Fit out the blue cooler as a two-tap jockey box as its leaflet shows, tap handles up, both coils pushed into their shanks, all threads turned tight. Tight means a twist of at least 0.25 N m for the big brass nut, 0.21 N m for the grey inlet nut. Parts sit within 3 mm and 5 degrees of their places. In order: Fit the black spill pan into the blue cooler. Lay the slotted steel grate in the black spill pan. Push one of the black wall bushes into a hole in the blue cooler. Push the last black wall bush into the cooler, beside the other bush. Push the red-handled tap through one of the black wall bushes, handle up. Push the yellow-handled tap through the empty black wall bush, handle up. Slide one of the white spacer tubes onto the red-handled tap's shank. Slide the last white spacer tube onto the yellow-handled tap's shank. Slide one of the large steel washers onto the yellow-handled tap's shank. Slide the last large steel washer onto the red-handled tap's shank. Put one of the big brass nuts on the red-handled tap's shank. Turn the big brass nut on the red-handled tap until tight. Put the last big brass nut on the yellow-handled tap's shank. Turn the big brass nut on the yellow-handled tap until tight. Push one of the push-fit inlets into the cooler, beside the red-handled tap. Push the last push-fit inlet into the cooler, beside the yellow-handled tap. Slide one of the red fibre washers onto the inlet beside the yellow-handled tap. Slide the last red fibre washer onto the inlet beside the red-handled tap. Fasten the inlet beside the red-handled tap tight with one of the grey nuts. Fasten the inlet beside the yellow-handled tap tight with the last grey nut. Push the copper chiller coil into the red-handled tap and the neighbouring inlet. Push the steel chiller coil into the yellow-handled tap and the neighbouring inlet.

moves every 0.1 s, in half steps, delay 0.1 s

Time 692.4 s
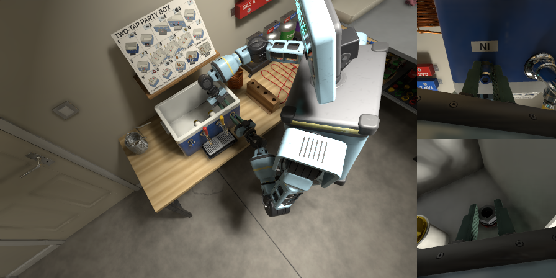C562 R493735416548584474581470551026e537672458 L499731405447501585427449455020e534741281

L506494507447506588500
L507496508445506587500e428476502
L507496508445506587500e431474506
L509498509445506587500e439476509
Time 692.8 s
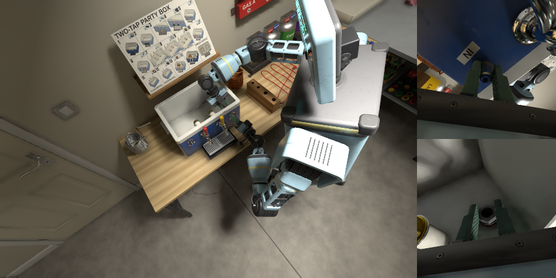C562 R493735416548584475580470551026e536672458 L499731405447500585470406481020e520736281

L509500509443506586500e444476512
L509502509443506586500e448476513
L509504509444506584500e452474513
L507506508442504583500e455474517
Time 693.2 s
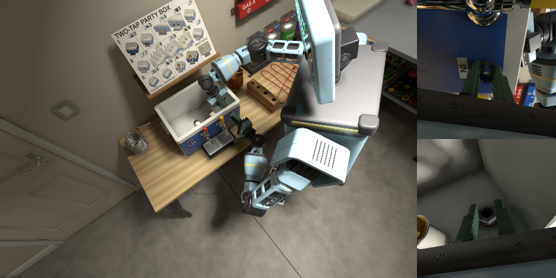C562 R493735416547584475581470551026e536672458 L499730405447498585535409520020e509730283

L507508508441504585500e459474518
L506510507441502585500e461476517
L504510506440502583500e462476520
L502512505439502584500e462474520
